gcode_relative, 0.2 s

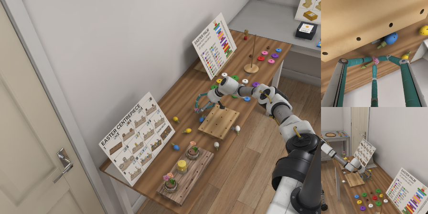R 676 -650 22, 58 14 -80, 60 60 54, 24, tips 0 -18 199, 18 10 199, -15 9 199. Base. Camera 21 509 1388, 45 -55 -70, -83 -55 -10

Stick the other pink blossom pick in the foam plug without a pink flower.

G91 G1 X0.2 Y0.0 Z0.3 A0.0 B0.0 C0.0 S33.8
M100 (thumb) 0.0 -1.6 0.6
M100 (middle) -1.4 0.9 0.5
